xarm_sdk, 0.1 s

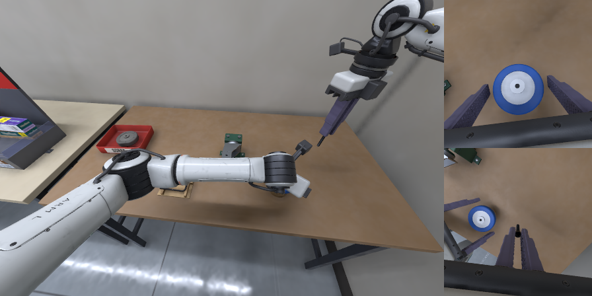R 504 -319 228, 0 0 -100, 36 -93 0, 12. L 438 -212 59, 43 -38 -82, -67 -75 0, 120. Base. Head 0 46. Camera 150 0 520, 69 0 -72, 0 -100 0
right.set_servo_cartesian([504.3, -318.8, 228.1, -180.0, 0.2, 20.8])
right.set_gripper_position(80)
left.set_servo_cartesian([438.4, -211.8, 59.3, 180.0, -35.0, -41.7])
left.set_gripper_position(797)
base.move(0.0, 0.0, 0.0)
head.move(-0.1, 46.1)

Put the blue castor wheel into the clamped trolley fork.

right.set_servo_cartesian([504.2, -318.8, 228.2, -180.0, 0.2, 20.8])
right.set_gripper_position(49)
left.set_servo_cartesian([438.4, -211.5, 59.6, 180.0, -35.0, -41.7])
left.set_gripper_position(531)
head.move(0.0, 46.0)
